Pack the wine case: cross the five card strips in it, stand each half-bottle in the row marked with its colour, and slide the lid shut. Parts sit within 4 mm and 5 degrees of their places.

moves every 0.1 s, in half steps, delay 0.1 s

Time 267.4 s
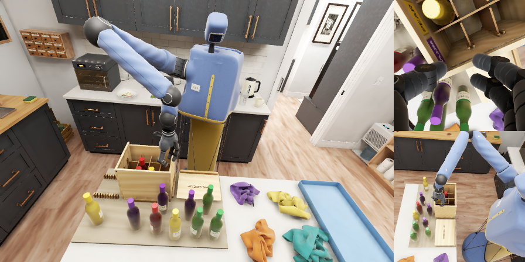C537 R482677413500600501547499588033t500472676i515527678m485527678e400541468

R605504464500480500500e582510444
R605504464498480500500e584512448
R603504464498480500500e584512454
R603504466498480500500e588512456
R605502466498480498500e589512461
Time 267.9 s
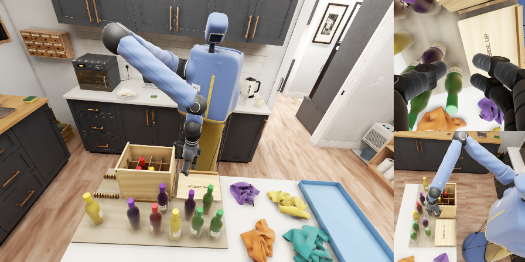C537 R510679402500600501530499595033t500472676i515527678m485527678e424542453

R605504466498482498500e591514465
R599504465498482500500
R584502470498484500500
R562500479498488500500
R535500489
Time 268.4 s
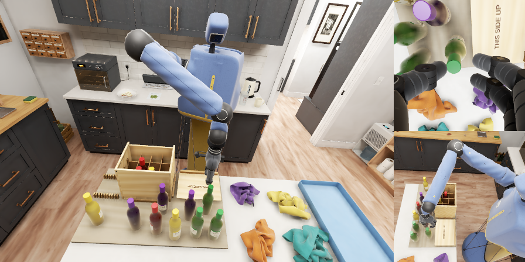C537 R535681393500600501514499599033t500472676i515527678m485527678e448545445

hold
hold
R500498504500498498500
hold
R504498500500500500500
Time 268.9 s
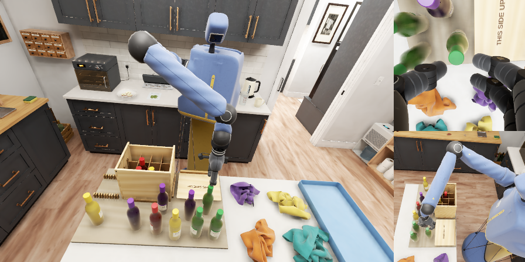C537 R537681392501600501512499599033t500472676i515527678m485527678e452546443

hold
R504512500
R502534496
R502552494500502502500
R502560496m500499500e513540481
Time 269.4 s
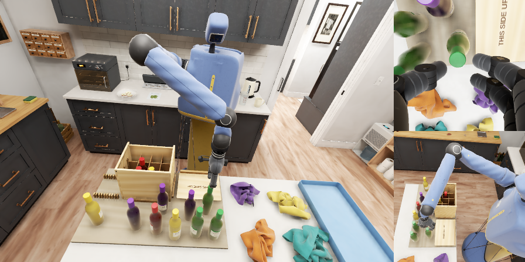C537 R538686391500600501512499599033t500472676i515527678m485527678e453548442

R504556500t500505500i500495500m500495500e509536485
R502544502e503532488
R502526504m500495500e501522492
R502508502t500499500i500495500m500495500
Rm500495500
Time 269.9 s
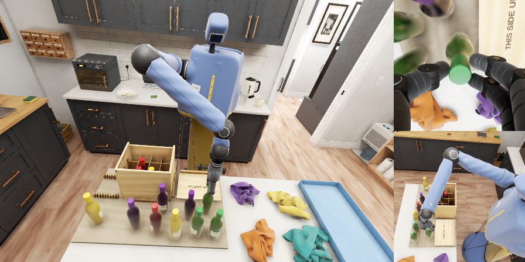C537 R538698391500600501513499599024t500476677i515522678m485521678e455556439

Rt500499500i500495500m500495500
Ri500495500m500495500
Ri500495500m500499500
Rt500508498i500496498m500495498
Rt500520493i500488495m500486494
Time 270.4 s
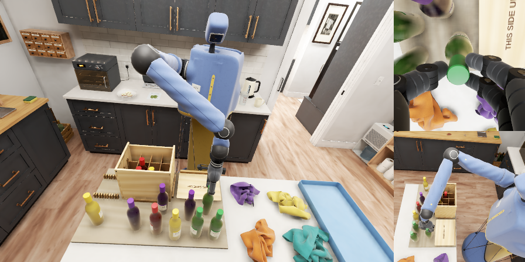C537 R538698391500600501513499599021t500473677i515517678m485517679e455556439

Rt500528488i500481491m500480491
Ri500480491m500480491
Rt500527487i500478490m500477490
Rt500529486i500476489m500476489
hold
R502496504
hold
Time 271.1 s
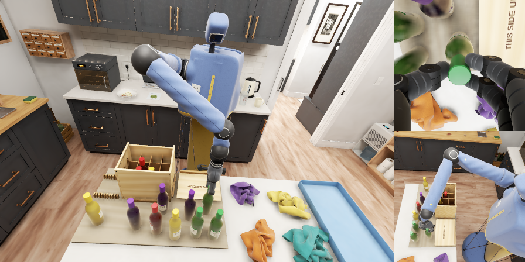C537 R538698391500600501513499599016t500477676i515516677m485515678e455557438

hold
R502492502
R502468502
R502438502
R502408502500498500500
R500386504e492434529
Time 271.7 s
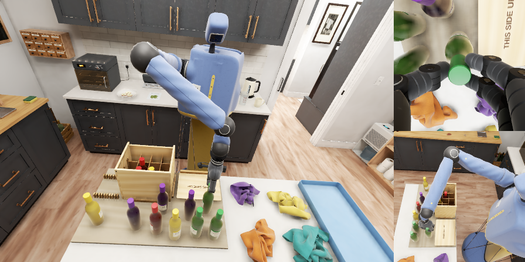C537 R538692391500600501513499599016t500477676i515516678m485515678e454553440

R500378502500498500500e493430534
R502382502500496500500e498434532
R502386502e500438532
R502384500e501438534
R502384502502498500500e503442536
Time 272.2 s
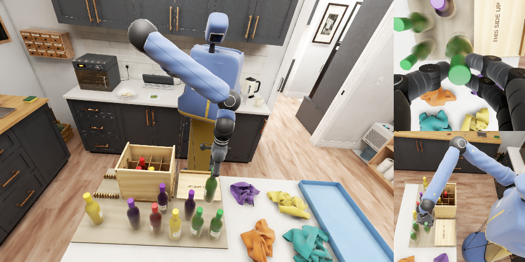C537 R537663391500600500510500599016t500477676i515516678m485515678e452534449

R500386502e505444537
R498392504500498500500e503446536
R489400507500498500500e499448536
R477418512500498500500e487458533
R463434515500498500500e475466532
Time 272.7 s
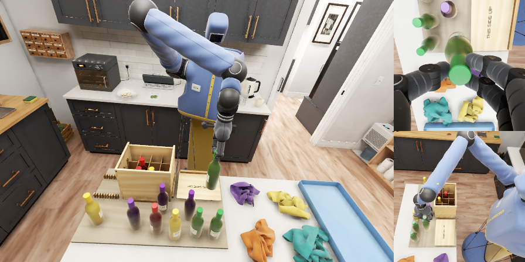C537 R536635391501600500509500600016t500477676i515516678m485515678e451519460

R444454520502498500500e460476531
R430466525502498500500e443482532
R415480532e429488533
R403490537500498502500e419492538
R399494538502496500500e417494540
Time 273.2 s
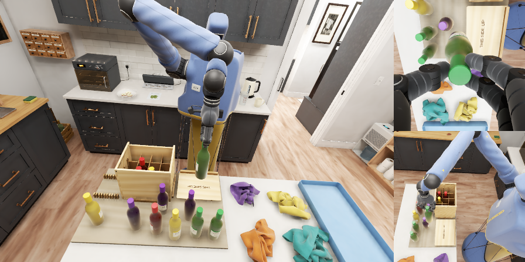C537 R520624397501600501507499600016t500478676i515516678m485515678e437512470

R399494538e418496544
R401494537502498502500e422498546
R401494537502498502500e426500547
R403494537e426498551
R401494537502498502500e428500553
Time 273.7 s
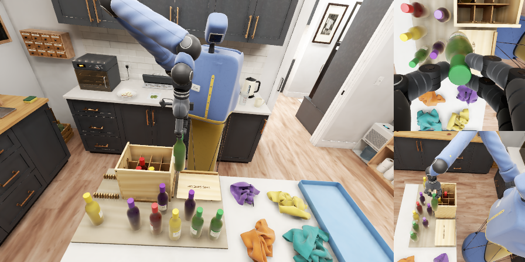C537 R491624407501600501504499600016t500478676i515516678m485515678e414510483

R399494536e430504557
R399492536500498502500e431504559
R399494538502498502500e435504561
R401494539502496500500e437506561
R401494537e441510562
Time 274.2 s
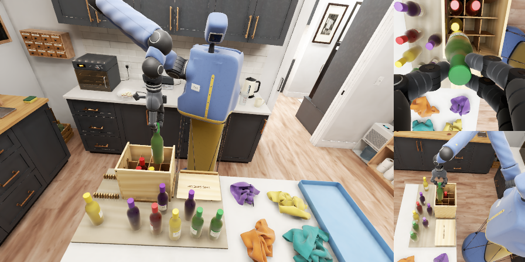C537 R463624417501600502503498600016t500478676i515516678m485515678e394511500

R399494536e443512562
R407494535502498502500e451512559
R411496533e456512553
R430506525e463516537
R446518518500498502500e470520524
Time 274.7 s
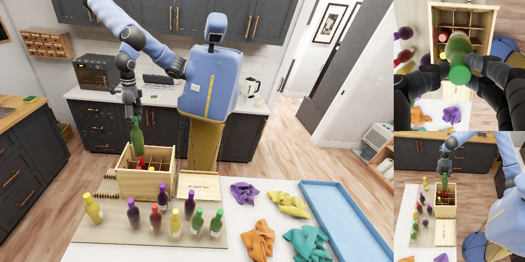C537 R436625426501600503500497600016t500478676i515516678m485515678e379514517

R463538513e473526508
R475554508e474532496
R482570505e475540486
R488580503e477544480
R492566501e481538481
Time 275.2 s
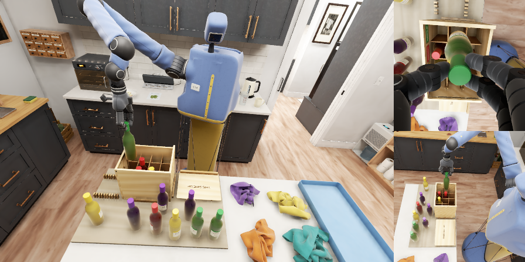C537 R425638429501600503499497600016t500478676i515516678m485515678e372522519

R496546502e485530487
R502518504e490518495
R504500504e496508500
hold
hold
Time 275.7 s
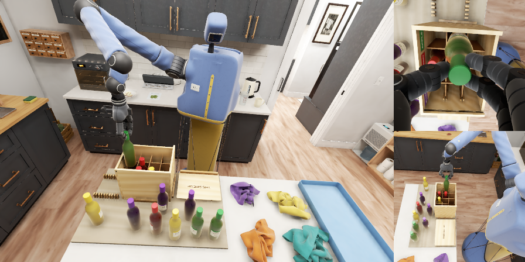C537 R423650429501600503499497600016t500478676i515516678m485515678e369527517

hold
hold
R504494500
R504494500
hold
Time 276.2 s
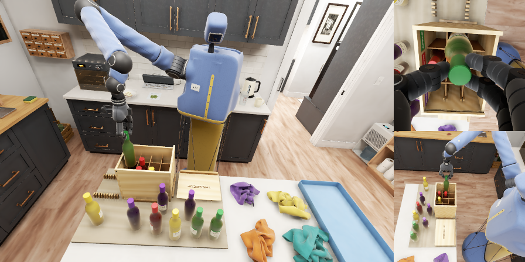C537 R423650429501600503499497600016t500478676i515516678m485515678e369527516

hold
hold
R504498500
R504502498500500502500
R504504498
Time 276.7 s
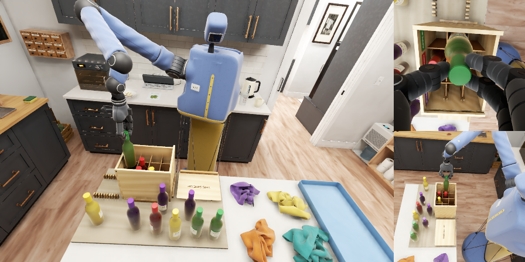C537 R423651429501600503499497600016t500478676i515516678m485515678e369527516

R504504500
R504504502
R504504502t500528487i500475489
R504504502
R504504502
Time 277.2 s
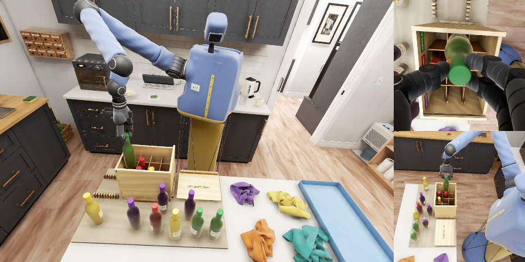C537 R423654429500600503499497600016t500478676i515516678m485515678e369529514

R504500502
hold
hold
hold
hold
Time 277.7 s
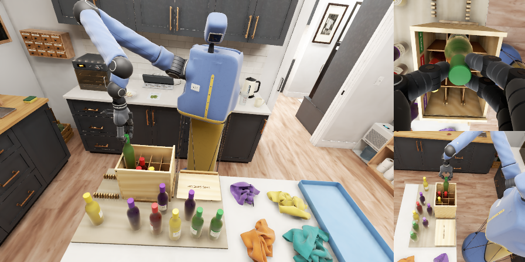C537 R423655429500600503499497600016t500477676i515516678m485515678e369530514

hold
hold
hold
R504514502
R504538502e481544481
R502560502e472568474
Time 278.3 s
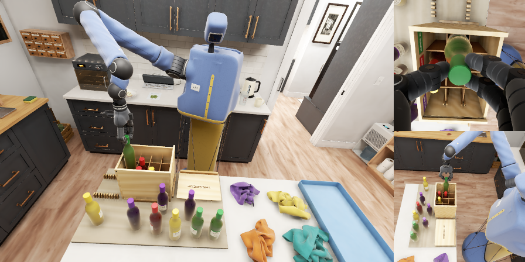C537 R423658429500600503499497600016t500477676i515516678m485515678e368530513

R502572500e476566474
R502576500e486554473
R504576502500500500500
R506576502e478574476
R504574504e475580480
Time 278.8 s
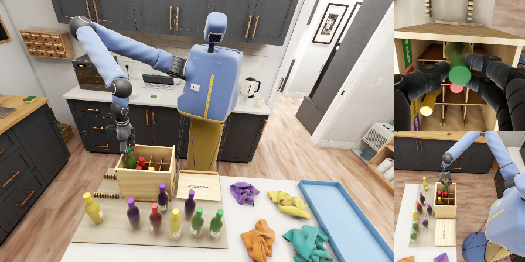C537 R423680429500600503499497600016t500477676i515516678m485515678e364545506

R502560502
R502546502
R504532502
R506522504
R504508502
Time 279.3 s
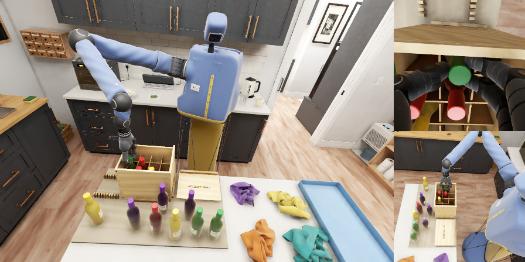C537 R423695429500600503499497600016t500477676i515516678m485515678e360559501

Ri500475488m500477490
hold
hold
R502494500
hold
hold
